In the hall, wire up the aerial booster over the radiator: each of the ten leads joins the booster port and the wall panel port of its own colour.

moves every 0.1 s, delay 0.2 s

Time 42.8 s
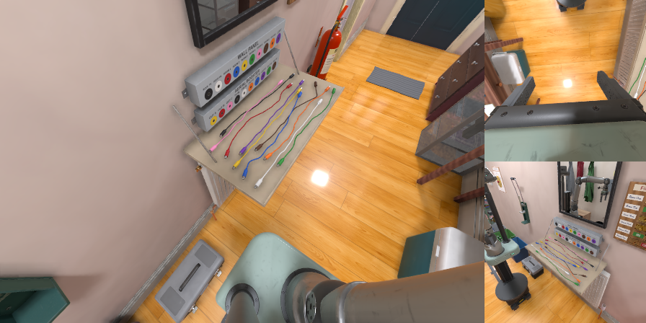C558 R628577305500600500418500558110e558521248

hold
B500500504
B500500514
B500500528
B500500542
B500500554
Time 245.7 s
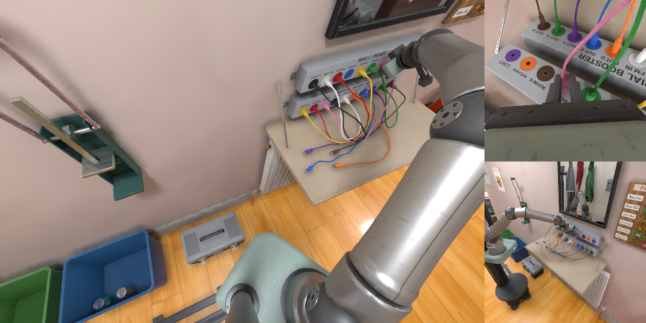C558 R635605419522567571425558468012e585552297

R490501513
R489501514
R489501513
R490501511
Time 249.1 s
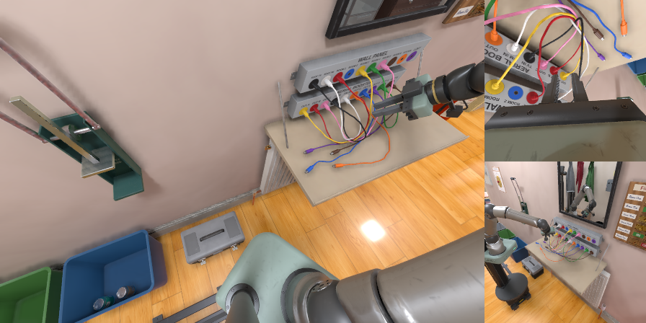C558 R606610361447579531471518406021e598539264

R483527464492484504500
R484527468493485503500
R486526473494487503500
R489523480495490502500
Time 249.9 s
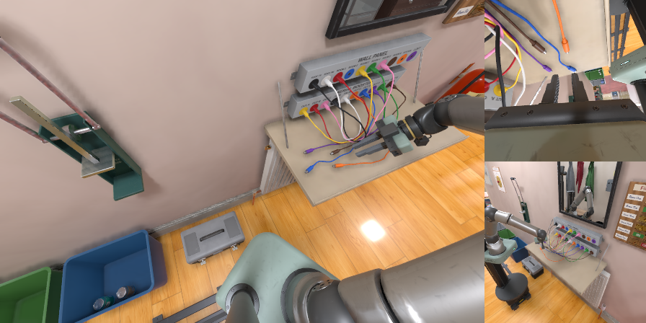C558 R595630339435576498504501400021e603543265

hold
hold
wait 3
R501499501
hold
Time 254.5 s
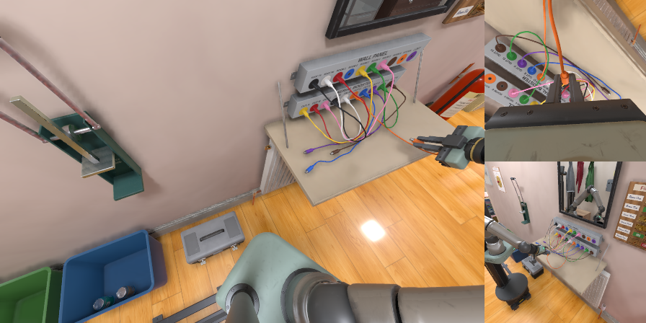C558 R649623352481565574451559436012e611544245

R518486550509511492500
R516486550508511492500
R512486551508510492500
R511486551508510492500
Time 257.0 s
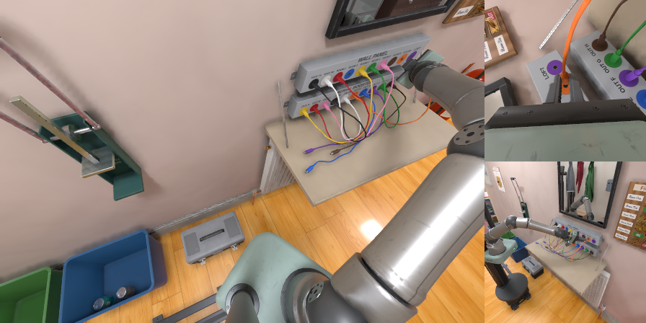C558 R661604426538533587461591483012e600564296

R498499506
R497500505
R497500504
R496500505
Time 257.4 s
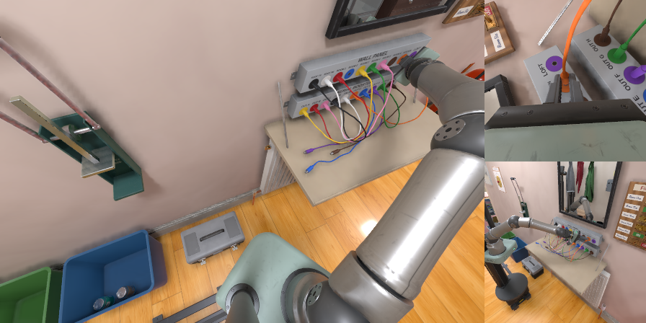C558 R659604429538533586461591483012e598565299

R495500506
R495500507
R494500509
R493500510
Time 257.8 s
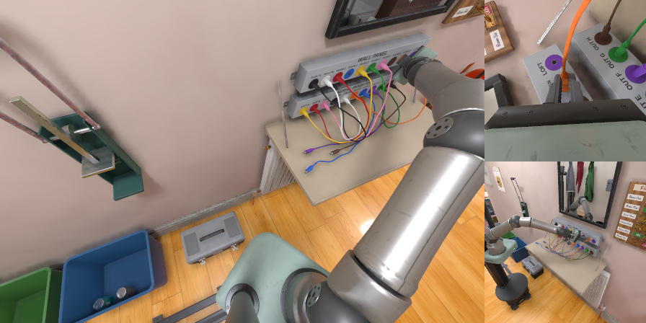C558 R659604430539533586461591483012e595566301

R492500510
R491500510
R489500512
hold
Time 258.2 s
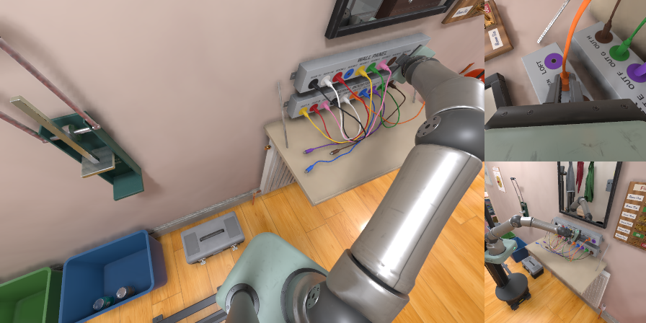C558 R658604432539533586462591483012e593566303

hold
R496500506
R500499501
R501499500
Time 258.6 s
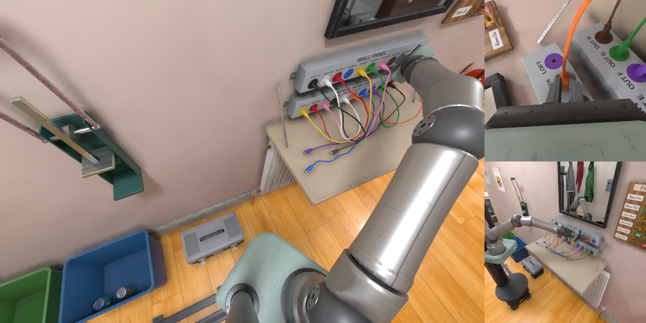C558 R658604432540533585462591483012e593566303

R500499500501500500500
hold
hold
hold
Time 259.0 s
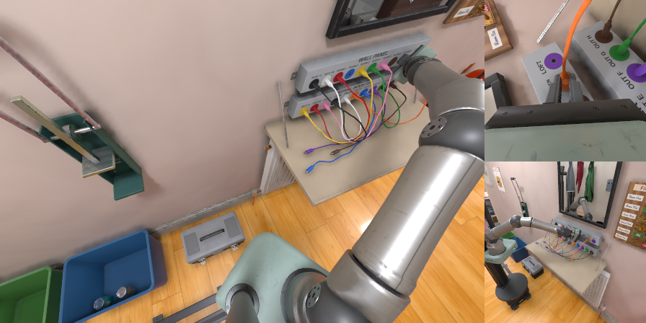C558 R659604431539533586461591483012e595566301

R500499500500500500510
R500499500500500500509
hold
hold
R500500499
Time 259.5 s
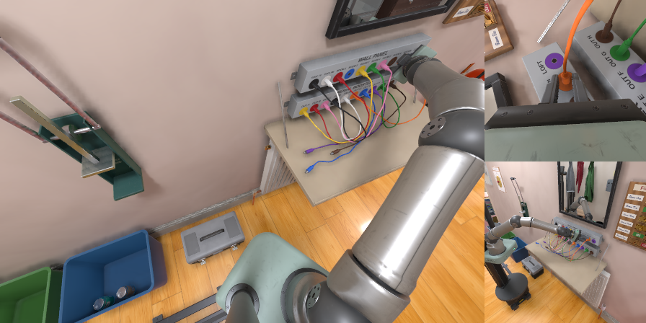C558 R658604431539533586461591483021e595566302

R496497494500499501500
R490494487499497502500
R484490478497494504500
R478489472496491505500
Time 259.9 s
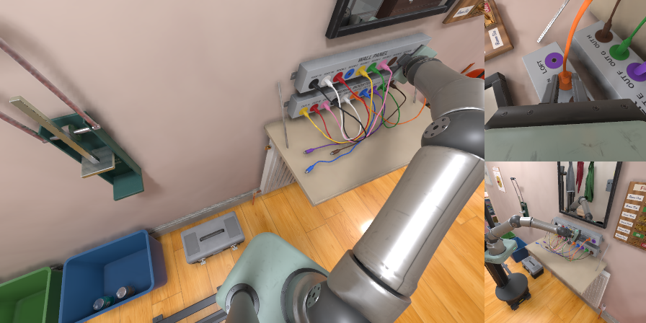C558 R657603429537533587461590482021e597563298

R474489465494488507500
R471492462492486508500
R470494462491485507500e493473470
R471497462490484507500e491478475
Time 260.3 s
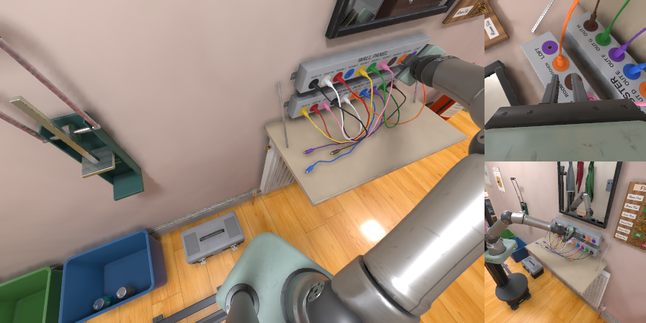C558 R647598416521542588457585470021e598550282

R472500462490484507500e492482478
R472503463490484506500
R472505465490484505500
R472506465489485505500
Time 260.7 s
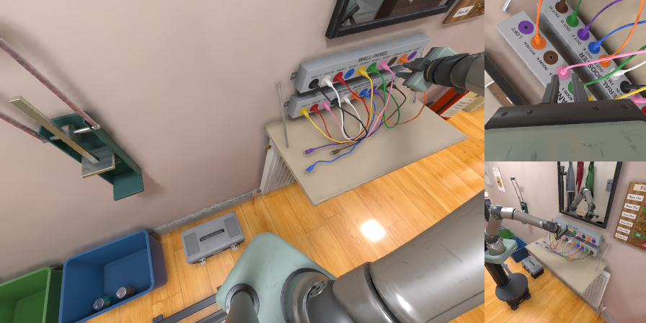C558 R635597399497555583459575449021e595541272

R472508465489485504500
R472510466489484503500
R473511467489484503500
R473513467488484502500
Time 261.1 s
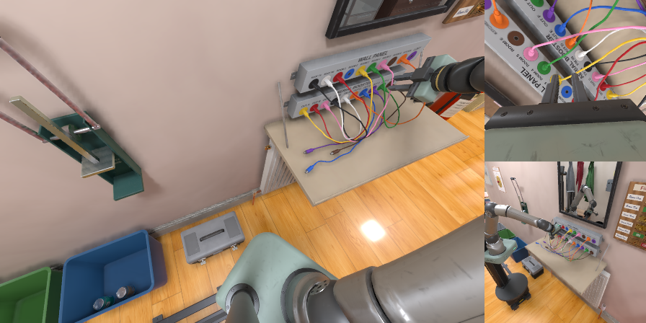C558 R622600384475566571469564429021e593537266

R472514467489484502500
R471515468489484502500
R472516468489484501500
R472518469489484500500
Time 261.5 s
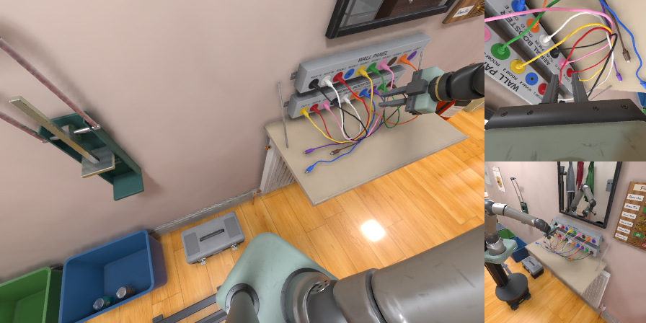C558 R610606369459575551486550415021e590535264

R471519469489484499500
R471520470489484499500
R471521470489484499500
R471522471489485499500
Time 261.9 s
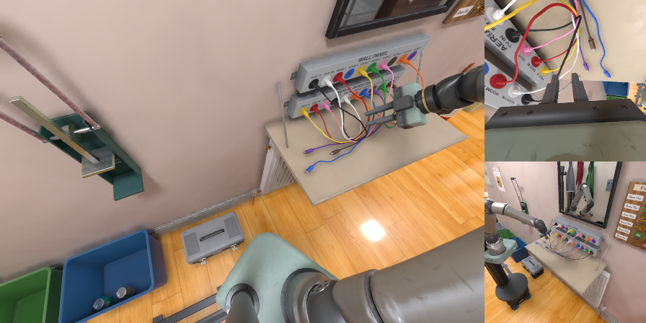C558 R598614355450582527508536407021e588533264

R470523472489485498500
R470525473489484498500
R470526474489484497500e491501512
R470527476490485497500
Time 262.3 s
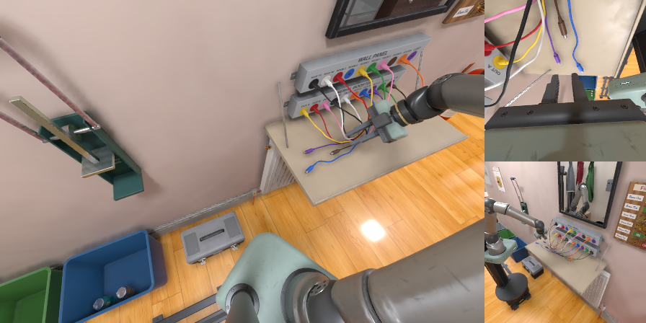C558 R585624342449586502531520407021e585533266

R472525480491487497500
R477523484493489497500
R483518490495492497500
R488513494497495498500
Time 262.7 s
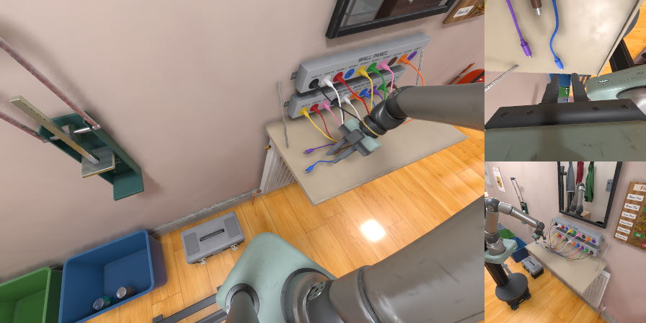C558 R572635332455587479551505414021e582534272

R494507497
R498502499499499500500
hold
R500500501
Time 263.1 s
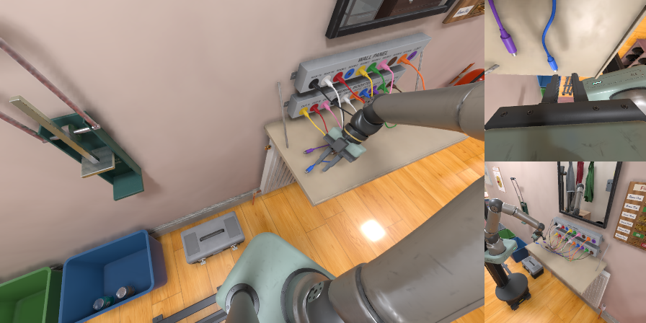C558 R568640330459587472556501417021e582535274

hold
R497504503
R493508505
R489511508
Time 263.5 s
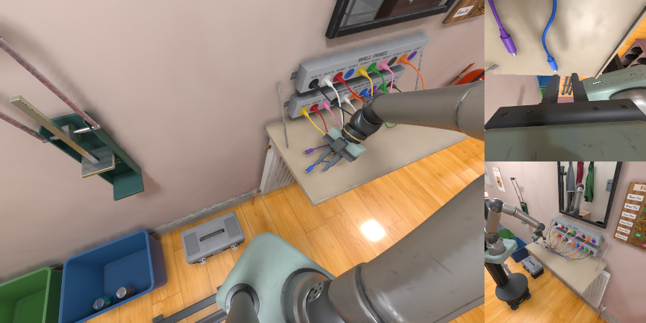C558 R568640330459587472557500418021e582535275

R487513510
R490517508
R495519504
R499515501
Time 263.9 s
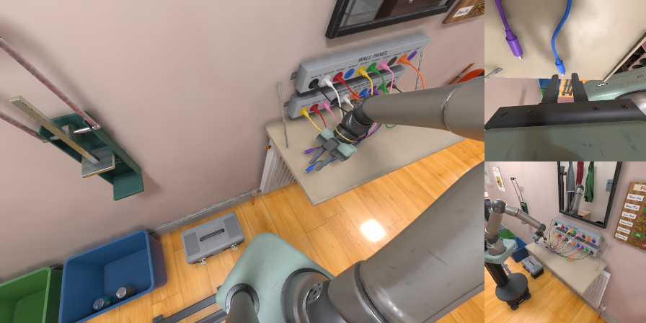C558 R563645333459586471557500418021e583539280

R500510500
hold
hold
R500501500500500500479
